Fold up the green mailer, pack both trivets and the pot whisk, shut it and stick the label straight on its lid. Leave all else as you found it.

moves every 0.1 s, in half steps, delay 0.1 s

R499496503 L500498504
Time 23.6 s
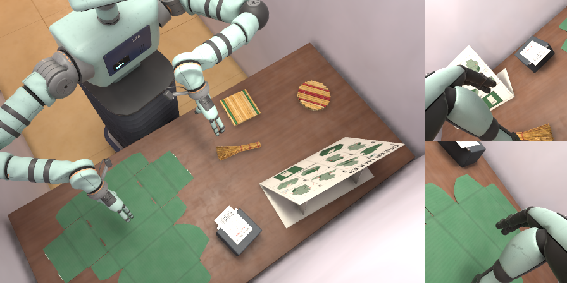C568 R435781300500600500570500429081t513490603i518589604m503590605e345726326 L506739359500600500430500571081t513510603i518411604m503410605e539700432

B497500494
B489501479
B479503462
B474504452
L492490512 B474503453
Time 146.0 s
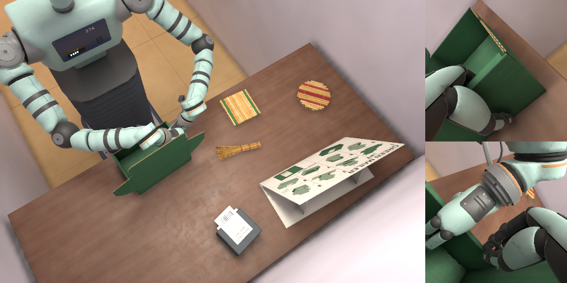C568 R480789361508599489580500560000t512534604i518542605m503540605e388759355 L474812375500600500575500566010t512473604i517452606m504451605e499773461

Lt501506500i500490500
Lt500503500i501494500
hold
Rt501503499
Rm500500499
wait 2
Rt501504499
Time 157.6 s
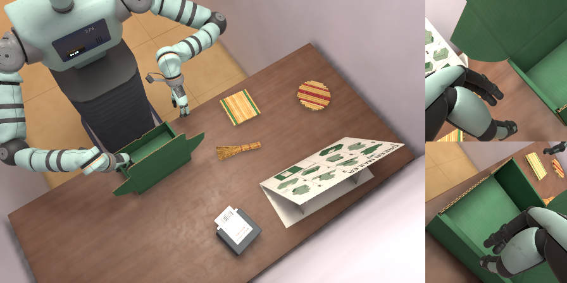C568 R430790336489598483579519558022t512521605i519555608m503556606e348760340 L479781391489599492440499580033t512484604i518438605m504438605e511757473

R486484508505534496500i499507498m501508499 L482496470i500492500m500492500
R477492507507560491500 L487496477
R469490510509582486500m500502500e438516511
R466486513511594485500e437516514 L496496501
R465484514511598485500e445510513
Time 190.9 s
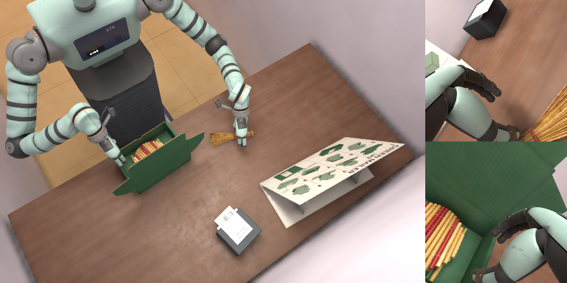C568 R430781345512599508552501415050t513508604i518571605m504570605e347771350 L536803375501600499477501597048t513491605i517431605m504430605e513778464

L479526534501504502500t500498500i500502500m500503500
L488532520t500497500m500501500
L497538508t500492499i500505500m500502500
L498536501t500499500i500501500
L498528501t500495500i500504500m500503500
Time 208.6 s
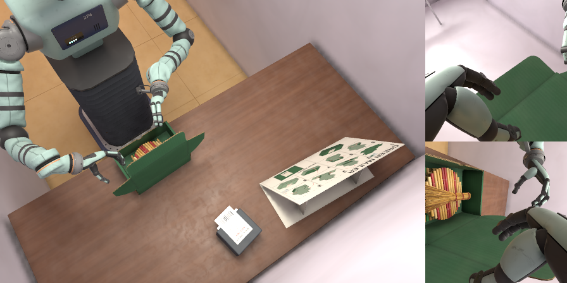C568 R431761324559571462555499583060t513503604i518576605m504576605e342765354 L465758367515548414490588547054t513492605i517427605m504425605e479788480

L525500510569444535500t500503500i500499500e430502379
L526502507575442538500e426478357
L526500505571446533500e444452365
L525498503554476511500e487450417
L524498501534514489500e532466477
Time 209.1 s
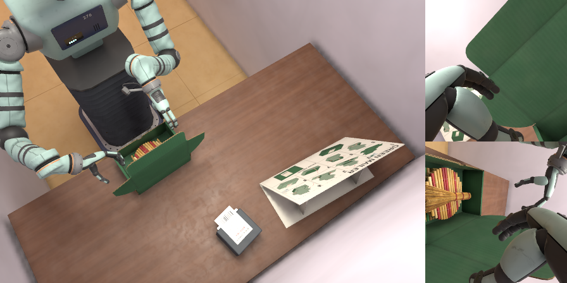C568 R431762324559571462555499583060t513503604i518576605m504576605e342765354 L472761370522593469440538571060t513497605i517425605m504424605e466784451

L523498504519548471500e580472529
L521498505508574460500
L520500503503586458500
L522502500502590456500
L523500498502590456500
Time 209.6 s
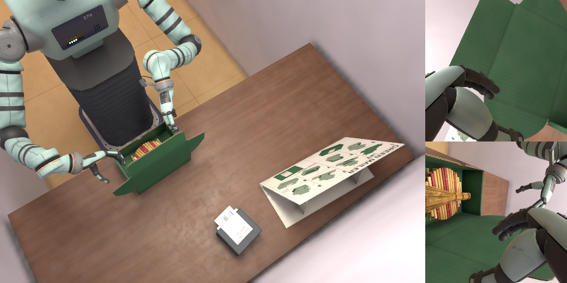C568 R431761324559571462555499584060t513503604i518576605m504576605e342765354 L478762369535587465503536593060t513497605i517425605m504424605e487773459

L524498495502592456500e562438555
L526498494502592456500e548438535
L526496494501588457500e533444513
L524494495499576464500e519458493
L518494495499562470500e507472480
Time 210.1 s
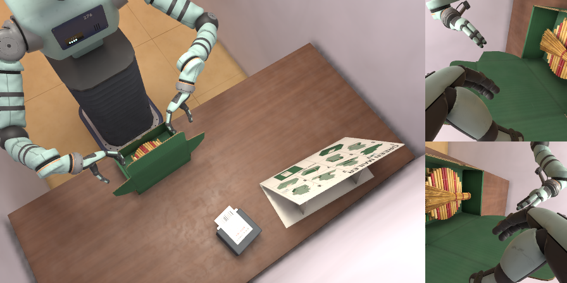C568 R431761324559571462555499583060t513503604i518576605m504576605e342765354 L485762367529574439582514555060t513497605i517425605m504424605e503757472

L510496498501542480500
L504496500502524489500
L501498502500512494500
hold
hold
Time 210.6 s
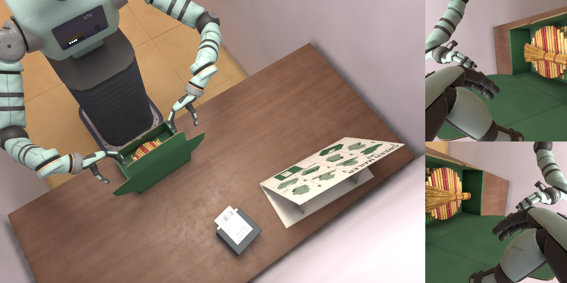C568 R431761324559571462555499583060t513503604i518576605m504576605e342765354 L487762366520571432596501529060t513497605i517425605m504424605e504753469

L498496501
L498496501501496502500t500503500i500497500m500497500
L495496504500488506500t500504500i500496500m500496500
L491496505499474513500
L486496508496456523500
L482498509495440532500e493526520
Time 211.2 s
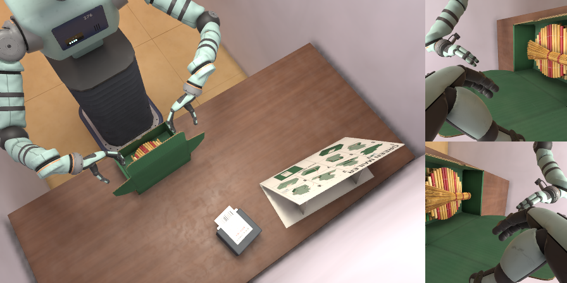C568 R431762324559571462555499583060t513503604i518576605m504576605e342765354 L486761366523572435592506539067t513500605i517421605m504421605e505753470

L479496508496432534500e484538508
L479494506495430536500e476546492
L479494506494428539500e464554479
L481494507494426539500e454556464
L481494507495426536500e445554451
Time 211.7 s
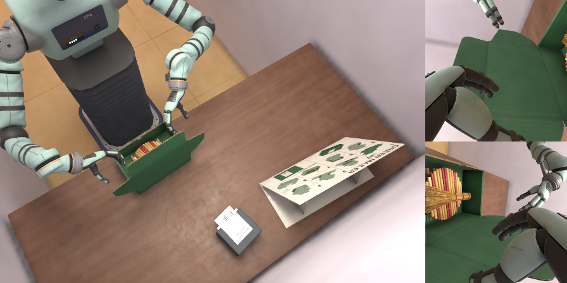C568 R431761324559571462555499583060t513503604i518576605m504576605e342765354 L481761369535580450545533583068t513501605i517421605m504421605e499764471

L483494506495428536500e437548441
L484492504496432534500e430540435
L486492503497436531500
L488492502496442529500
L487492501497446527500e428514442
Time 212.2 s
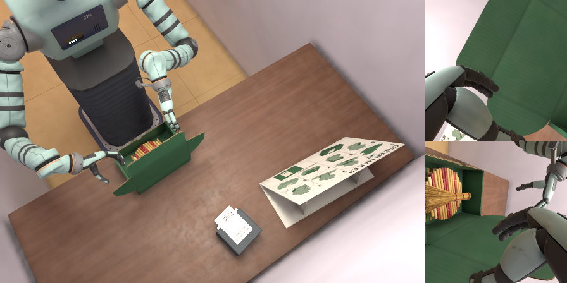C568 R431761324559571462555499583060t513503604i518576605m504576605e342765354 L477760370532590469472540587068t513501605i517421605m504421605e482777456

L489492500499450526500e429504444
L491490499495458521500e435502454
L490488497482486505500e495502498
L490486495467516487500e565498546
L493480492456536476500
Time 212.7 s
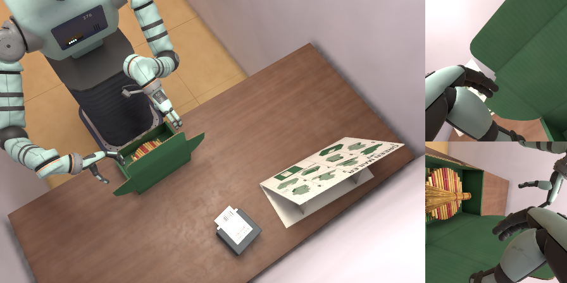C568 R431762324559571462555499583060t513503604i518576605m504576605e342765354 L474758369524593472436537567068t513501605i517421605m504421605e467779446

L494474483448546471500
L493470477445550468500
L494468472445552468500
L495468470443552468500e547474561
L497468469443552468500
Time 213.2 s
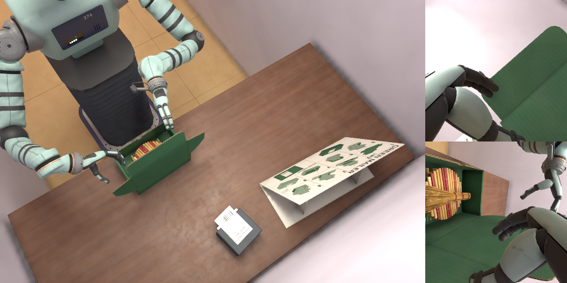C568 R431761324559571462555499584060t513503604i518576605m504576605e342765354 L472750362524560424477580556068t513501605i517421605m504421605e491773467

L499476470450546470500
L502482471455540472500
L516496464471526481500
L533508451493510492500
L536506450
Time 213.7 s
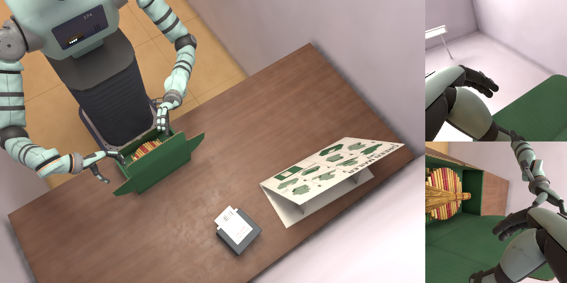C568 R431761324559571462555499583060t513503604i518576605m504576605e342765354 L472744352500519402515597518068t513501605i517421605m504420605e480784467

L534506455
L524514474
L510524492
L498522505491498493500
L492514514479498484500
